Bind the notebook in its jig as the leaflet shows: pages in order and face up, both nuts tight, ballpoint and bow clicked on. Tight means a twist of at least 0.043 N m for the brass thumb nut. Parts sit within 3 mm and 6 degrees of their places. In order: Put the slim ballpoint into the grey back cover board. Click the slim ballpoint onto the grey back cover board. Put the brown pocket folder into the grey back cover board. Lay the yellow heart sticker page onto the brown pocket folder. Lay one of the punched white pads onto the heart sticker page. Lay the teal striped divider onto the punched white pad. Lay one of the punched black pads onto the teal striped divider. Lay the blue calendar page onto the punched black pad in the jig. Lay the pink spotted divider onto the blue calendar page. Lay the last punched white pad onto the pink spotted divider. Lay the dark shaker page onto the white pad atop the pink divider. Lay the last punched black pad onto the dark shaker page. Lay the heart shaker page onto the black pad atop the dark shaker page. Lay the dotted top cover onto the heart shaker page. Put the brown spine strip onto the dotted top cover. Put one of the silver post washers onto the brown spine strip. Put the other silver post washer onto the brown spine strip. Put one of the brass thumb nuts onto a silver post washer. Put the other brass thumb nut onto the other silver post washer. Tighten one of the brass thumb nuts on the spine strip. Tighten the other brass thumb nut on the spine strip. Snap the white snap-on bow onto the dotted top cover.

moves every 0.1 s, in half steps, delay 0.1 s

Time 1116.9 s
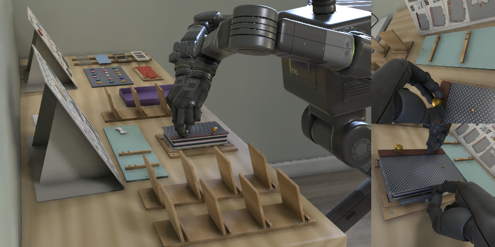C519 R504630624527595483454498411000t532578594i529610621m505540564r490537559l478538555e520577729 L499622580500600499559500581007t515466624i524444625m506444625r491460561l480460555e537548528

L502496499500606500500l500500498
L502496499500616500500e562496411
Ri497493502 L502498499502618499500r500499498l500499498
L503498498502618499500e571508414
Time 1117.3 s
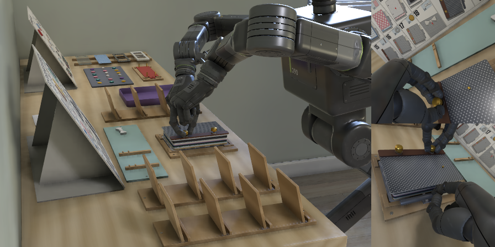C519 R504630624527595483454498411000t532578594i529610622m505540564r490537559l478538555e520577729 L499622580500600499597500524007t516466624i524444626m506444625r490460558l479460553e548547512

L503498498501612502500e562498437
L503496498501596502500t500486495r500499499l500499499
Ri497494502 L502498499503580501500e532484480
L502498499502572499500
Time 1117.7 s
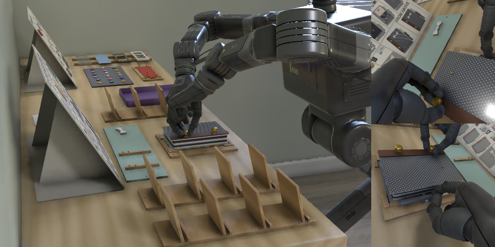C519 R504630624527595483454497411000t532578594i529610621m505540564r490537559l478538555e520577729 L499622579500600499589499455007t516465624i524443626m506444625r490459557l478459551e557546503

L502496499502568499500r500498499
L502496499502566499500e501522490
L502498499502564499500
L502498499501568502500
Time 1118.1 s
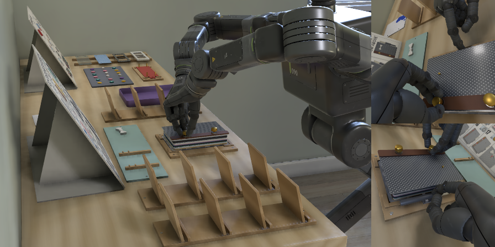C519 R505630624527595483454498411000t532578594i529610621m505540564r490537559l478538555e520577729 L499622579500600499560499420007t516465624i524443626m506444625r490457556l478459551e558549501

L502498499502576499500
L502496499502584499500e468562513
L502496499502596499500t499488496
L502496499500606500500
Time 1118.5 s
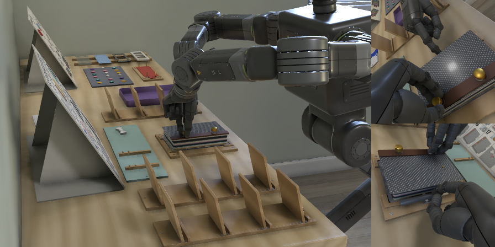C519 R505630624527595483454498411000t532578594i529610621m505540564r490537559l478538555e520577729 L499622579500600500513500401007t516465624i524443626m506444625r490457556l478459551e552561503

L502498499500614500500e433534566
L502498499499618498500
L502496499499618498500e432510591
L502496499500618500500
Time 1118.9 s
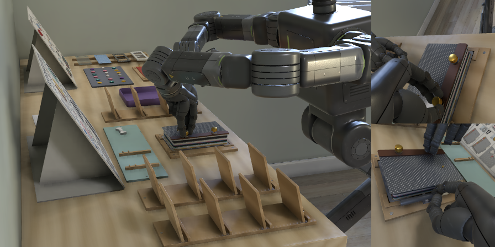C519 R505630624527595483454497411000t532578594i529610621m505540564r490537559l478538555e520577729 L499622579500600500441500420007t515465624i524443626m506443626r490457556l478459551e539567517

L502496499500604500500e454496584
L502496499498584501500
L502496499498554501500
hold
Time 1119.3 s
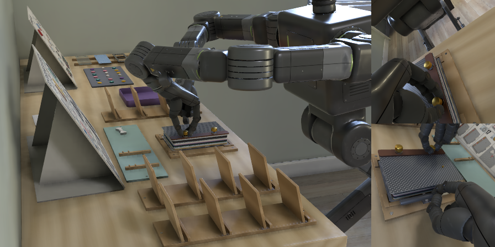C519 R504630624527595483454498411000t532578594i529610621m505540564r490537559l478538555e520577729 L499622580500600501404500472007t515466624i524443626m506444626r490457556l478459551e533566530

hold
hold
L502496499500496500500t501491498i499505499m500505498
L502498499500490500500t500498500i500501500m500501500
